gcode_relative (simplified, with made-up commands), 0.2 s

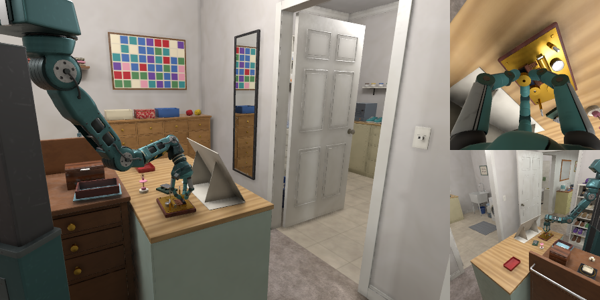R 484 -187 72, 0 0 -100, 30 95 0, 19, tips 0 -18 152, 14 8 152, -16 9 152. Base. Camera -525 -694 545, 93 29 -23, 30 -96 1

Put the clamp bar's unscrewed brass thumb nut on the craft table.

G91 G1 X-2.1 Y-0.7 Z18.2 A0.0 B0.0 C0.0 S4.3
